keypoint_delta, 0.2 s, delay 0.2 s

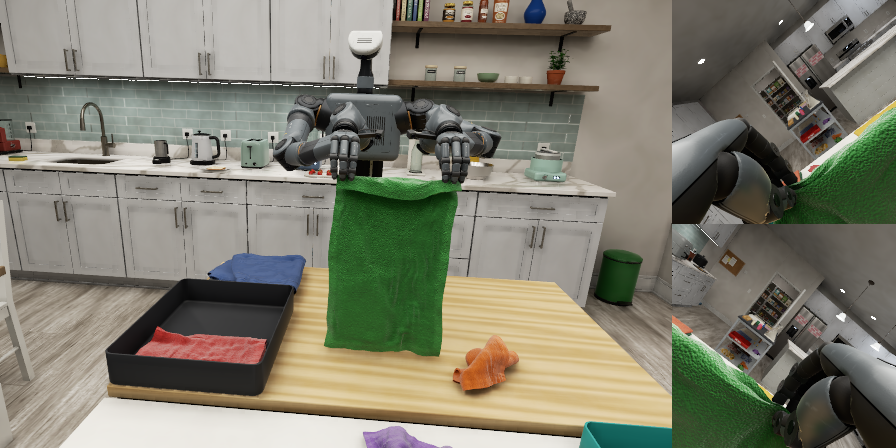R 33 163 956, -4 88 -47, -6 -47 -88, 3, tips 17 42 121, 25 62 124, 6 61 124, -13 57 121. L 258 156 938, -2 87 -49, 6 49 87, 1, tips 16 -42 122, 24 -58 126, 6 -59 126, -13 -50 121. Base. Camera 1388, 1 28 96, 100 -3 0

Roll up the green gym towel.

R503521554501502509502508516t502509496i499490497m500496498r500501500 L503522554501502507502508514t505472486i498522490m500513494r500501500
